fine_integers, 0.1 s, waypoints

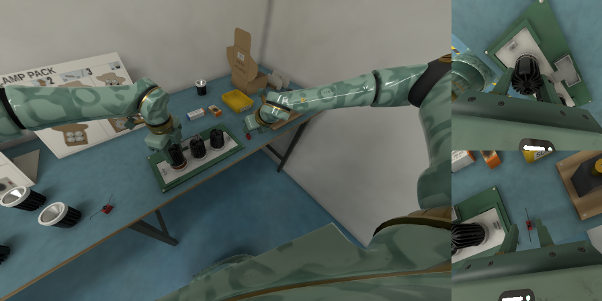R 557 -270 66, 52 4 -86, 7 -100 0, 36. L 515 40 86, 0 0 -100, 82 -57 0, 54. Base. Camera 165 -25 499, 58 -20 -79, -33 -94 0
55681,-26985,6593,-30024,-1107,-8358,3635,51451,3992,8622,27852,14511,-79,5353,0,0,0

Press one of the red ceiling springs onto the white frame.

56246,-27056,4314,-30177,-214,-8339,3635,51466,3993,8123,27902,14534,44,4104,-6,-16,-8
